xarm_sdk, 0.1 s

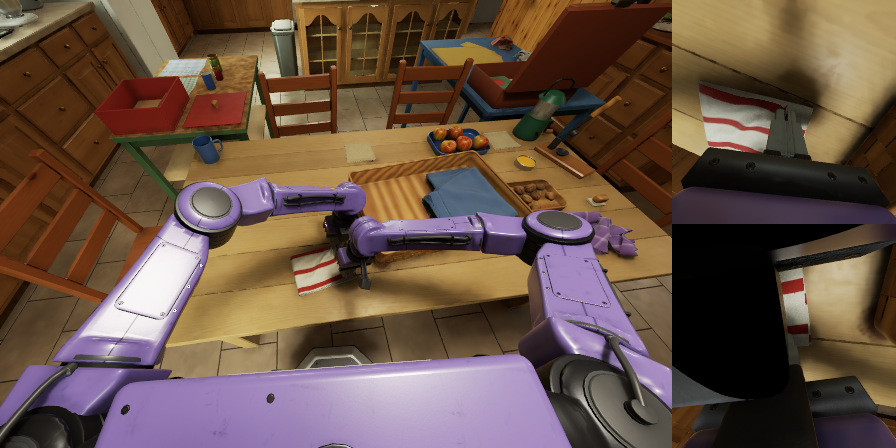R 391 -52 37, 0 22 -98, 24 -95 -21, 3. L 490 -24 36, -11 19 -98, 22 -95 -21, 3. Base. Camera 122 -5 689, 57 -4 -82, -6 -100 0
right.set_servo_cartesian([391.4, -51.7, 37.4, -167.6, -3.1, 13.7])
right.set_gripper_position(24)
left.set_servo_cartesian([489.8, -24.0, 36.4, -167.7, 3.4, 13.5])
left.set_gripper_position(23)
base.move(0.0, 0.0, 0.0)

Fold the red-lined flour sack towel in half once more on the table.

right.set_servo_cartesian([391.1, -53.3, 36.1, -168.0, -3.0, 13.7])
right.set_gripper_position(19)
left.set_servo_cartesian([491.1, -24.6, 35.5, -167.9, 3.0, 13.4])
left.set_gripper_position(5)
